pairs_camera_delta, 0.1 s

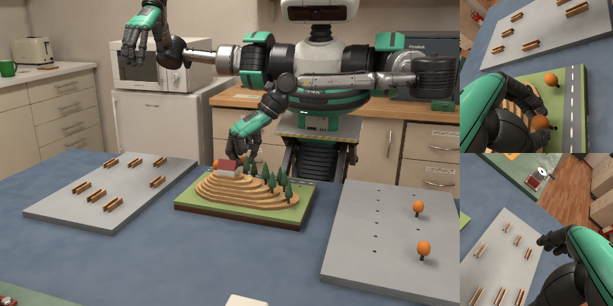R -213 -253 1063, 1 94 35, -36 33 -87, 96, tips 15 -12 123, 21 106 124, 4 106 125, -13 107 122, -28 104 102. L 37 17 1028, 1 93 35, 99 -7 14, 14, tips 15 -31 124, 24 -60 126, 6 -61 125, -10 -42 56, -22 -42 51. Base. Camera 453, -2 -94 -35

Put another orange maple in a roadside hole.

R: position x=+0 y=+0 z=+0 | L: position x=-1 y=+2 z=+1 rotation rx=+0.8 ry=+0.0 rz=+0.0 grip=-14 thumb thumb_x=+1 thumb_y=-12 thumb_z=-3 index index_x=-1 index_y=+7 index_z=-2 middle middle_x=+0 middle_y=+6 middle_z=-2 ring ring_x=+0 ring_y=+0 ring_z=+0 little little_x=+0 little_y=+0 little_z=+0
